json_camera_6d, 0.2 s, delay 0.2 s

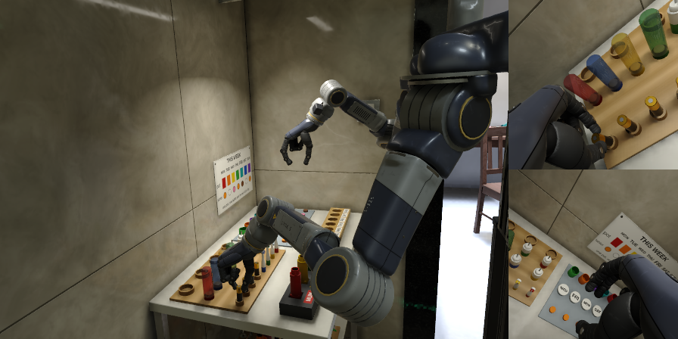R 140 -28 1157, 6 97 22, -93 -3 37, 39, tips 15 20 124, 24 73 125, 6 74 126, -10 41 66, -21 39 60. L -39 292 904, 7 97 23, 93 2 -37, 2, tips 15 -33 124, 17 -57 125, 6 -44 72, -10 -40 64, -21 -39 58. Base. Camera 545, -6 -97 -23
{"right": {"position": [0.140, -0.028, 1.157], "rotation": [-0.364, 0.229, -0.903, -0.929, -0.029, 0.368], "gripper": 0.039, "thumb": [0.015, 0.020, 0.124], "index": [0.024, 0.073, 0.125], "middle": [0.006, 0.074, 0.126], "ring": [-0.010, 0.041, 0.066], "little": [-0.021, 0.039, 0.060]}, "left": {"position": [-0.039, 0.292, 0.904], "rotation": [0.363, -0.234, 0.902, 0.930, 0.023, -0.368], "gripper": 0.002, "thumb": [0.015, -0.033, 0.124], "index": [0.017, -0.057, 0.125], "middle": [0.006, -0.044, 0.072], "ring": [-0.010, -0.040, 0.064], "little": [-0.021, -0.039, 0.058]}, "base": [0.000, 0.000, 0.000]}

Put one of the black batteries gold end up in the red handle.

{"right": {"position": [0.140, -0.028, 1.157], "rotation": [-0.364, 0.229, -0.903, -0.929, -0.029, 0.368], "gripper": 0.039, "thumb": [0.015, 0.020, 0.124], "index": [0.024, 0.073, 0.125], "middle": [0.006, 0.074, 0.126], "ring": [-0.010, 0.040, 0.065], "little": [-0.021, 0.039, 0.060]}, "left": {"position": [-0.013, 0.231, 0.887], "rotation": [0.363, -0.235, 0.902, 0.930, 0.024, -0.368], "gripper": 0.000, "thumb": [0.016, -0.044, 0.121], "index": [0.018, -0.046, 0.121], "middle": [0.006, -0.044, 0.068], "ring": [-0.010, -0.040, 0.060], "little": [-0.021, -0.040, 0.055]}, "base": [0.000, 0.000, 0.000]}
